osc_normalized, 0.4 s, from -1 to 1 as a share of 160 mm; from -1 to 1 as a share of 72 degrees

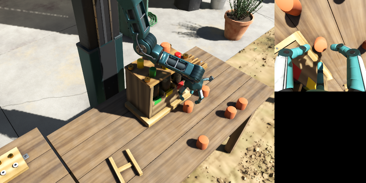R 379 181 103, 0 0 -100, 42 -91 0, 67, tips 0 -42 152, 36 21 152, -36 21 152. Base. Camera 767 -641 1037, -48 50 -72, 72 69 0

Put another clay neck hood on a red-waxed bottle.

[0.002, 0.000, -0.037, 0.000, 0.000, 0.000, 0.09, 0.000, 0.000, 0.000, 0.000, 0.000, 0.000, 0.000, 0.000, 0.000, 0.000, 0.000, 0.000]
